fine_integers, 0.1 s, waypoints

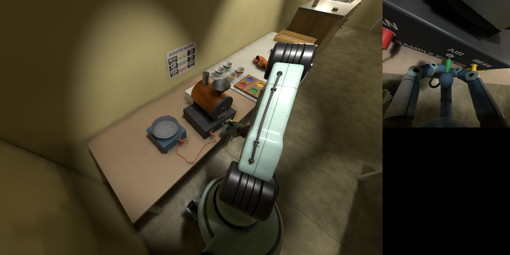R 237 -362 45, 68 -21 -70, -26 -97 5, 12, tips 0 -10 141, -1 11 144, 18 -10 95. Base. Camera 25 160 772, 42 -40 -82, -68 -73 0
23704,-36183,4526,27507,-3304,11468,1221,0,-1030,14105,-99,1128,14354,1786,-1044,9533,0,0,0

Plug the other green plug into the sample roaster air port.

24195,-36265,4513,27814,-3562,11601,0,0,85,13436,-325,-532,13846,1757,-1035,9504,11,-39,1
